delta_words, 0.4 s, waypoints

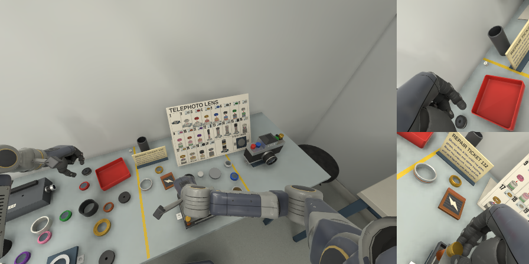R -62 629 264, 1 100 0, -41 0 91, 8, tips 16 34 124, 18 62 125, 6 51 123, -10 43 56, -22 42 51. L -445 509 321, 0 100 0, -6 0 -100, 21, tips 15 -22 125, 15 -72 126, 6 -44 74, -10 -40 66, -21 -39 60. Base. Camera 702, 0 71 71, 100 0 0

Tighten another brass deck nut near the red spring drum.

R left 1 close 8t503534483i502476490m500495498r500500500l501499501 L left 1 tipaway 0 open 1t500500500i500500500m500500500r500500500l500500500 B500500500
